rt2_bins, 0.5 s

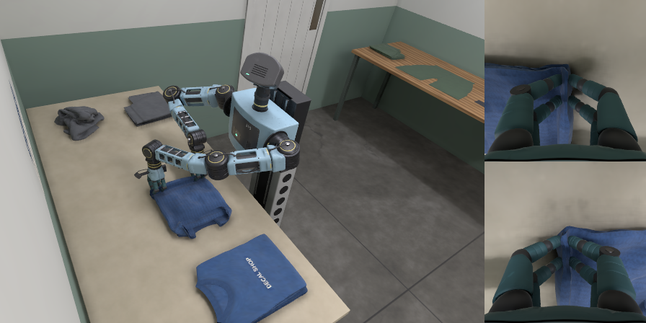R 274 -111 20, 0 11 -99, -2 99 11, 5, tips 19 -11 128, 19 10 127, -19 11 129, -19 -9 128. L 478 -112 19, 0 10 -99, 2 -99 -10, 4, tips 19 10 128, 19 -10 127, -19 -11 128, -19 10 128. Base. Camera 854 953 1148, -48 -60 -64, -84 54 12

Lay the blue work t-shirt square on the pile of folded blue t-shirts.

0 128 137 148 124 128 128 255 128 128 128 128 128 128 128 128 128 128 128 128 128 139 148 124 128 128 255 128 128 128 128 128 128 128 128 128 128 128 128 128 128 128
